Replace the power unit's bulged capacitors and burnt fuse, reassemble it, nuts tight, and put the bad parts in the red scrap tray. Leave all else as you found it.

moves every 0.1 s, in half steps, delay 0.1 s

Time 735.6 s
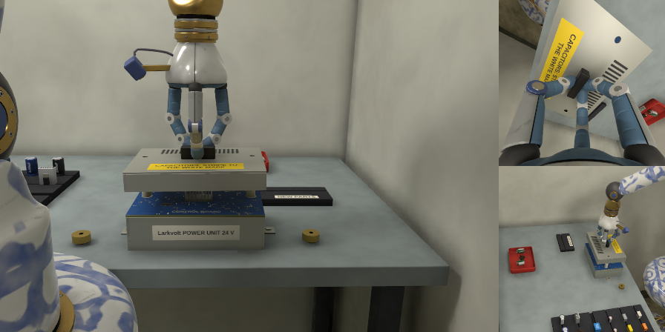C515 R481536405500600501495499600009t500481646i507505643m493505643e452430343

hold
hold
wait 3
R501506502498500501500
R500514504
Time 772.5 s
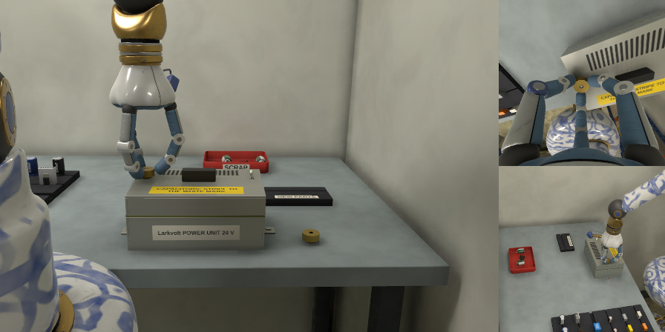C515 R461543407500600500575500434025t500480647i517510646m481509647e442430346

R500500500500384500500i502501500m498501500
R500498500500386500500t500498500m500501500
R502498499500386500500i502501501
R502500499500386500500
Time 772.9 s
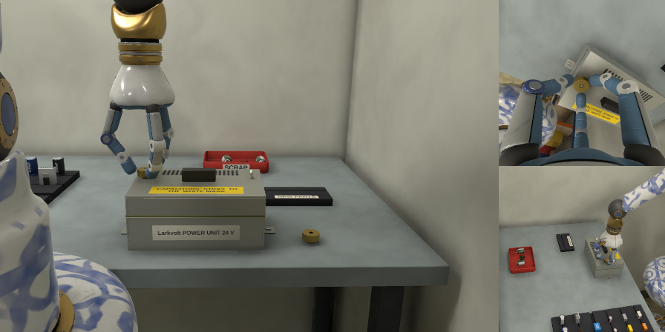C515 R461543407500600500599500515030t500477646i519511646m478511646e444430345

R500500500500386500500
R500500500499384498500
R500500500499384498500
R500500500498386501500
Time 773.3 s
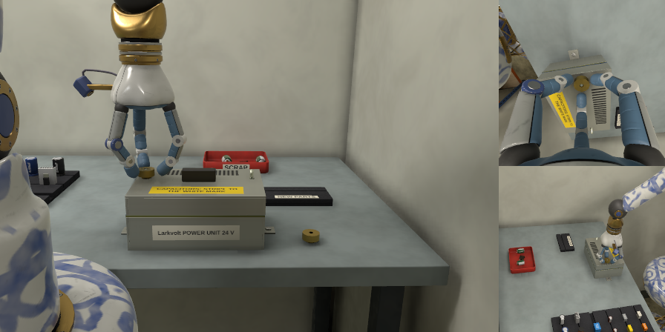C515 R461543407500600500552500586032t500476646i520512646m479512646e446430345

R500500500498386501500
R500500500500384500500
R500500500500384500500
R500500500500386500500
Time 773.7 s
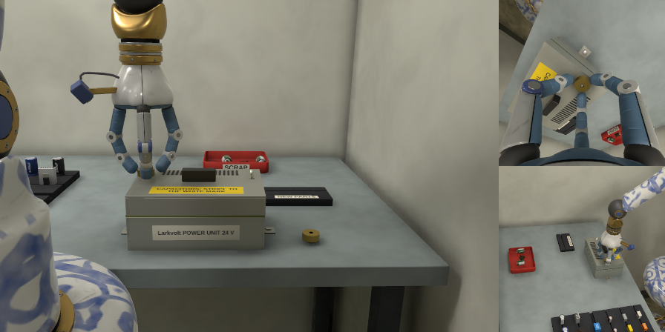C515 R461543407500600500467500595032t500476646i520512646m479512646e448430344

R500500500500386500500
R500498500500384500500
R500498500499384498500
R500500500499386498500
